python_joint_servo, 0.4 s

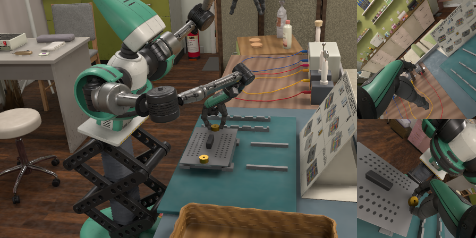R joints 110 21 -91 83 127 -111 -119, 441 -50 71, -1 1 -100, -99 -12 1, 25, tips 15 25 125, 23 66 126, 6 64 126, -10 40 66, -21 39 60. L joints 140 55 -67 90 89 -111 35, 480 280 410, 0 0 -100, -100 0 0, 96, tips 15 12 123, 21 -106 124, 4 -106 125, -13 -107 122, -28 -104 102. Torso joints 147. Base. Camera 893 -1366 765, -37 82 -43, 92 38 -8
right.servo_j([1.917, 0.372, -1.593, 1.455, 2.218, -1.934, -2.073])
right.gripper.move(0.025)
right.move_thumb(0.015, 0.025, 0.125)
right.move_index(0.023, 0.066, 0.126)
right.move_middle(0.006, 0.064, 0.126)
right.move_ring(-0.010, 0.040, 0.066)
right.move_little(-0.021, 0.039, 0.060)
left.servo_j([2.440, 0.965, -1.177, 1.578, 1.552, -1.936, 0.607])
left.gripper.move(0.096)
left.move_thumb(0.015, 0.012, 0.123)
left.move_index(0.021, -0.106, 0.124)
left.move_middle(0.004, -0.106, 0.125)
left.move_ring(-0.013, -0.107, 0.122)
left.move_little(-0.028, -0.104, 0.102)
torso.move(0.147)
base.move(0.000, 0.000, 0.000)

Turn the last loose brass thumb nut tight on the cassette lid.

right.servo_j([1.921, 0.562, -1.605, 1.579, 2.296, -1.612, -1.607])
right.gripper.move(0.008)
right.move_thumb(0.017, 0.044, 0.119)
right.move_index(0.022, 0.056, 0.123)
right.move_middle(0.006, 0.055, 0.121)
right.move_ring(-0.010, 0.040, 0.061)
right.move_little(-0.020, 0.040, 0.055)
left.servo_j([2.436, 0.967, -1.178, 1.581, 1.552, -1.933, 0.608])
torso.move(0.148)
